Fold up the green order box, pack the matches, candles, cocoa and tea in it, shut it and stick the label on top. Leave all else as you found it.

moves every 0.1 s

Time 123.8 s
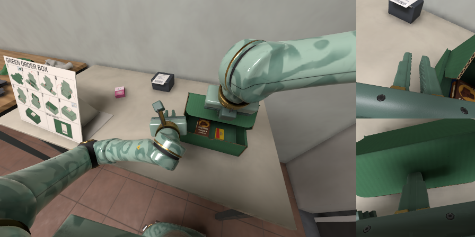C548 R535565322513587547597500475000e598502279 L492579340499538593600499502014e427586299 E512548

L488497528485511501500
L493496524485511500500
L500496518484510498500e481471512
L506495513484508496500e490477510
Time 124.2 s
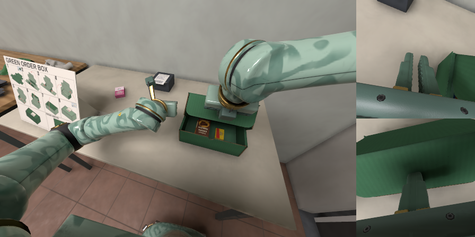C548 R535565322513587547597500475000e598502279 L489578350512558581599498487010e415572305 E512548

L509495510483507496500
L510495509483508495503
L510495508483508495500
L509494509484507495494
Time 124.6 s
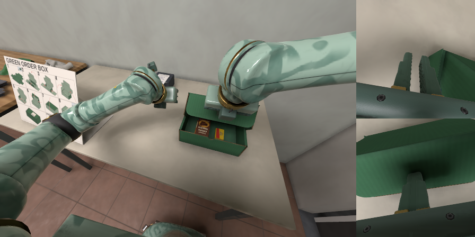C548 R535565323513587547597500475000e598502279 L493577355524574562597486478013e415566309 E512548

L510494508483507495500
L510495507483507495500
L510494508484507495500
L510494508484507495500
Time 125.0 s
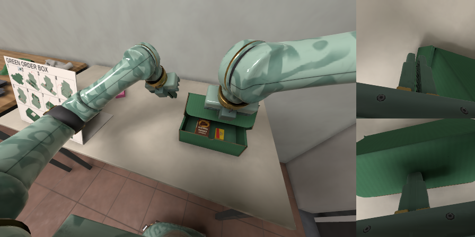C548 R535565323513587547597500475000e597502279 L497574358535585539593473474005e418561312 E512548

L510493507483507496500
L510493508483507496495
L510492507483507495500
L509492507484507495500
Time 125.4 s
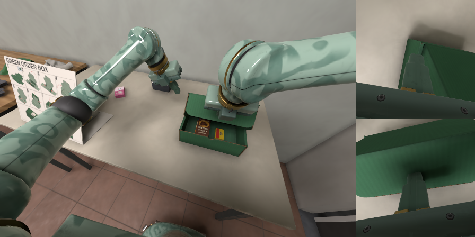C548 R535565322513587547597500475000e597502279 L501571362544589513588460473000e425556316 E512548

L509492507484507495500
L515494504485507496500
L525495498487506496500
L536498490491503497500
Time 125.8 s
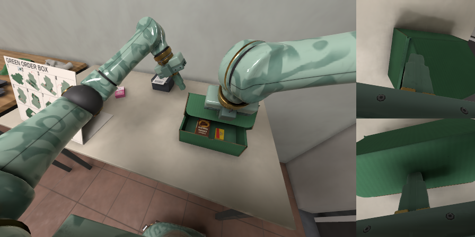C548 R535565322513587547597499475000e597502279 L508568363550586489582449475000e436549319 E512548

L544501483496501499500
L544505478
L539507476e521511497
L526509478
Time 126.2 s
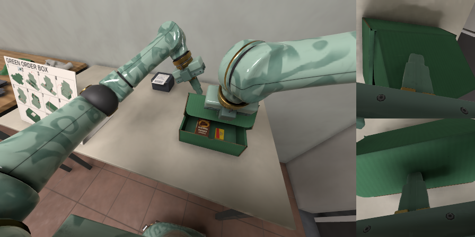C548 R535565323513587547597500475000e597502279 L526570355551585485581447476000e447551319 E512548

L513510480
L504507486
L500503493
hold
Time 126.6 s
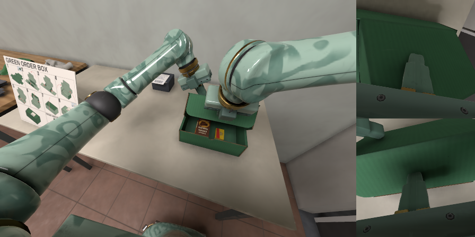C548 R535565322513587547597499475000e598502279 L529573349551585486581447476000e447554318 E512548

hold
R498510495501502500500 L500503495
R496520491502503500500 L499505491
R496525491 L498506489
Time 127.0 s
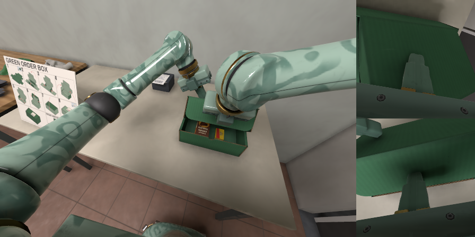C548 R534569320514587547596500472000e596503280 L529574348551585486582447476000e446555318 E512548

R497525494501501500500 L498506490
R498525496e497517509 L498508491
R499524497 L497509492
R499522498 L497509492
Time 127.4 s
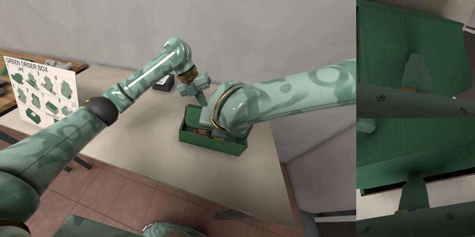C548 R533579318514587548596500472000e594508284 L528577344551585486581447476000e444559317 E512548

R499519498 L497510492499500500500
R499514497 L498509494
R499509497 L498507495
hold
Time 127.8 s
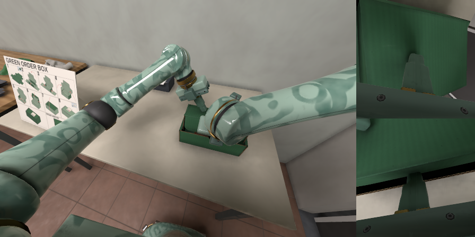C548 R533586317514587548596500472000e593512286 L527580342551585486581447476000e442561316 E512548

L499503498
hold
hold
R499499493 L498504498500499500500
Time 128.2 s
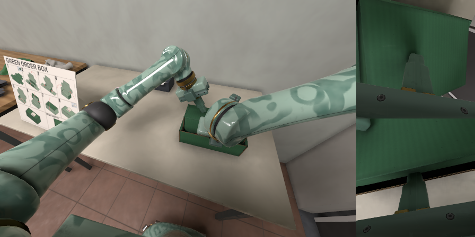C548 R533586316514587548596500472000e593512286 L527581342551585485581447476000e442562316 E512548

R496497484 L497507496
R493493476 L497511495500499501500
R491490472 L498513495
R493488474 L498515496
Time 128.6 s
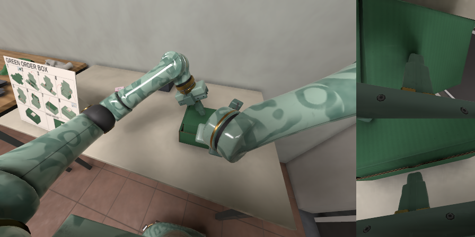C548 R530584307514587548596500472000e589507286 L527585340551585486582447477000e440564315 E512548

R495488481 L498514497
R497492489 L499514498
L499511499
L499507500
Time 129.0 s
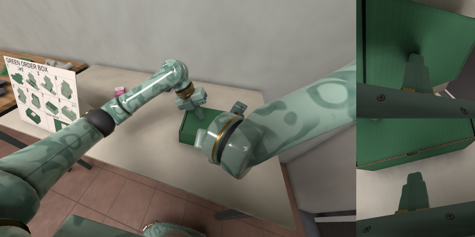C548 R529581302514587548596500472000e587502285 L527589339551585486582447477000e439567313 E512548

hold
hold
L499488501500501500500
L497474502502502501500e502486506
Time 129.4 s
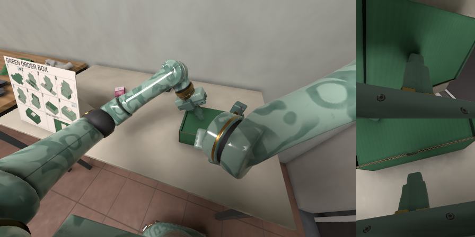C548 R529581302514587548596500472000e587503285 L526588339551585486581447477000e439567314 E512548

L493470507508505502500
L489475512514507503510
L485480518517508504506
L483483520517508505500
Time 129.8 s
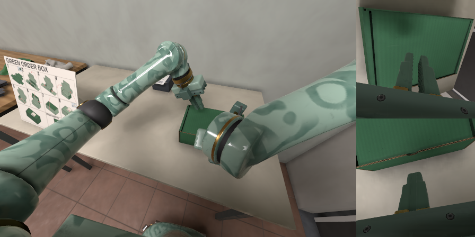C548 R529581302514587548596500472000e587503285 L522578344547588496581455461004e438560317 E512548

L483486520516508506505
L482487519516508506509
L482489520516508507500
L482490520516508508504
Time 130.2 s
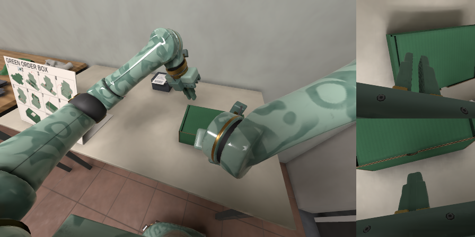C548 R529581302514587548596500472000e587503285 L515572353540591512578474443011e435555318 E512548

L482492520516508508500
L482493519516508508504
L482495519515508508500
L483497518515508508504e496504499
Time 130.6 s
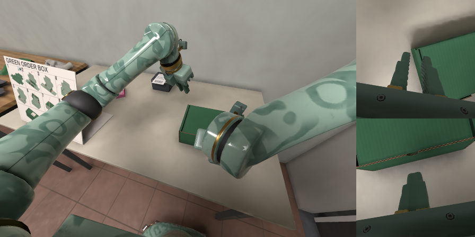C548 R529581302514587548596500472000e587503285 L507569362531591529572497430019e432553318 E512548

L484498518515508509500e495507498
L484499518515508509504
L484500517515509509500
L484501516515509508504
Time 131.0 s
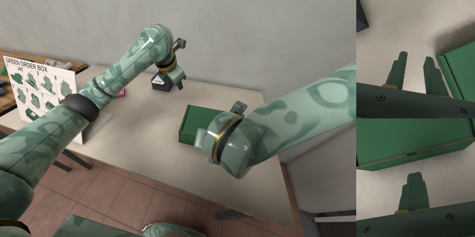C548 R529581302514587548596500472000e587502285 L500569369524586544561522424027e430556317 E512548

L484502517514509508500
L484502517514509508505
L484503517515509508500
L484503516515509508504
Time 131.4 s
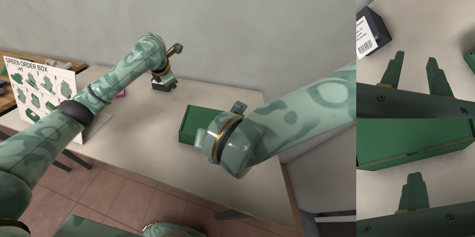C548 R529581302514587548596500472000e587502285 L493570376522578558546545423036e424560315 E512548

L485504516515509508500
L485505516515510508505
L484505517516510507500
L484505517516509507505
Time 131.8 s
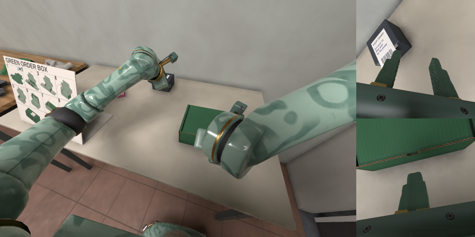C548 R529581302514587548596500472000e587502285 L487572384523566571529565430045e417564311 E512548

L485505516516508507500
L485505517516508507500
L483505518516508507500
L482506518516508507500
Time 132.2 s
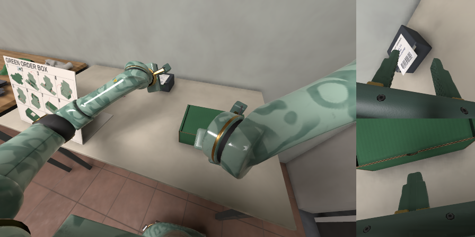C548 R529581302514587548596500472000e587502285 L480575391526551582513582444050e409566306 E512548

L481506519516507507500
L479507521516506508500
L476509524515505510500
L474510524514504511500
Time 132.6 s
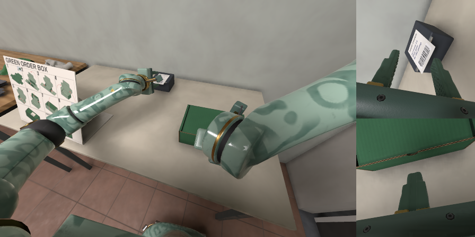C548 R529581302514587548596500472000e587502285 L471578401528536589497593464050e404567302 E512548

L483506515508502507500
L493502505503501502500
hold
hold
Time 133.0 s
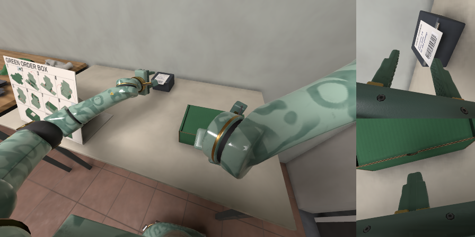C548 R529581302514587548596500472000e587502285 L466580405529531591491595471050e402567301 E512548

hold
hold
L501499500
hold
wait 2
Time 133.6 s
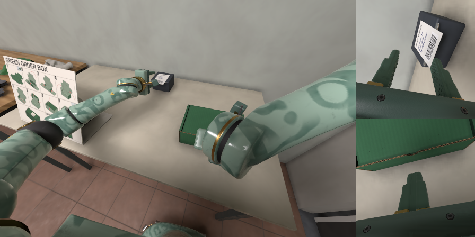C548 R529581302514587548596500472000e587502285 L467580405529531591491595471050e403568302 E512548

L501511503505499499500
L503522508509499497500
L505526515509500497500
L506521521507500498500
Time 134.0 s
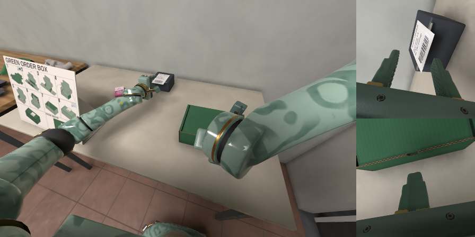C548 R529581302514587548596500472000e587502285 L468588410529520594494598481050e408575300 E512548

L507513520504500499500
L506506516502500499500
L503501509
hold
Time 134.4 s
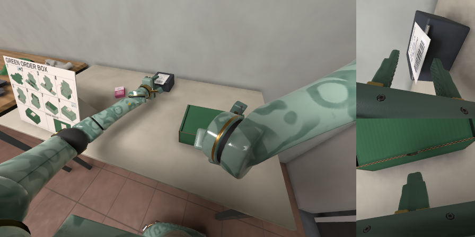C548 R529581302514587548596500472000e587502285 L470591416529517594495599484050e416578302 E512548

hold
L500499499500499500460
L500499500500500500460
L501499500500500500467
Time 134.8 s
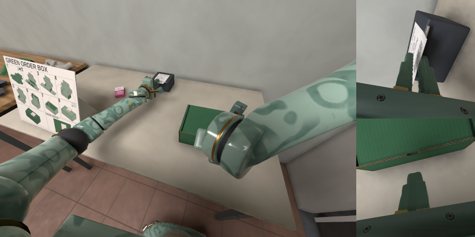C548 R529581302514587548596500472000e587502285 L470591416529517594495599484000e416578302 E512548

hold
L500497499
L499489498499500500500
L499479495
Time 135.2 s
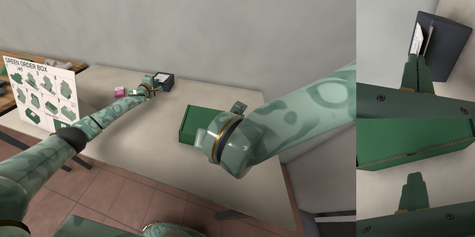C548 R529581302514587548596500472000e587502285 L470588415529518594495598483000e416577303 E512548

L498470493498500501500
L498469492
L498478495498500501500
hold
